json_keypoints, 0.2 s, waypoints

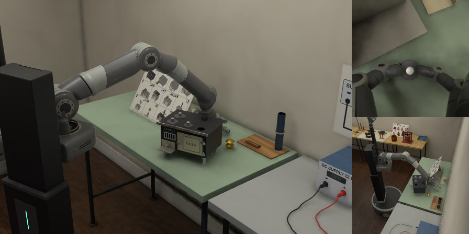R 793 -221 15, 41 29 -86, 64 -77 4, 27, tips 0 -26 157, 30 123 159, 0 24 160, -30 124 157. Base. Camera -1129 -1228 1057, 78 47 -41, 52 -86 0
{"arm": {"points": [743.1, -255.7, 119.0, 777.7, -202.7, 14.4, 807.4, -238.7, 16.4], "thumb": [0.0, -25.9, 157.1], "index": [30.3, 122.7, 158.9], "middle": [0.0, 24.1, 160.4], "ring": [-30.3, 124.3, 157.0]}, "base": [0.0, 0.0, 0.000]}

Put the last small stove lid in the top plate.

{"arm": {"points": [743.0, -256.0, 118.0, 780.4, -206.6, 13.5, 804.5, -235.9, 15.2], "thumb": [0.0, -22.0, 158.1], "index": [30.3, 125.2, 156.4], "middle": [0.0, 19.1, 160.4], "ring": [-30.3, 124.3, 156.9]}, "base": [-0.2, 0.0, 0.000]}
